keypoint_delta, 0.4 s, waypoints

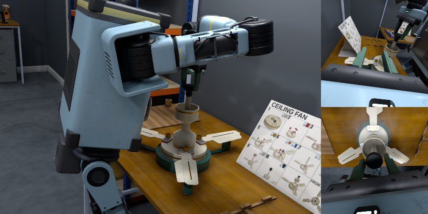R 136 343 1224, 2 100 -1, 68 -2 -73, 52. L 191 345 1471, 33 17 -93, -94 -1 -34, 44. Base. Camera 668, 2 34 94, 100 -6 0

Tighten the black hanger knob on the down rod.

R501500499489499456508500547 L500500500501500500501500500 B500500500
